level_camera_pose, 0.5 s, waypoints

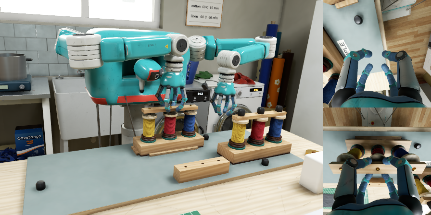R 44 255 874, -1 100 0, 94 1 -35, 37, tips 0 -26 123, 26 0 123, 0 25 123, -25 0 123. L 267 309 1030, 0 100 1, -83 0 56, 35, tips 0 24 123, 24 0 123, 0 -24 123, -24 0 123. Base. Camera 422, 1 28 96, 100 -5 0
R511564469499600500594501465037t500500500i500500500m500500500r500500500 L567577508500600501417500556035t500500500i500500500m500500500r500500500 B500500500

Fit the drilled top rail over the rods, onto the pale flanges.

R511566468499600500594501465022t500507498i491498497m500491497r509498497
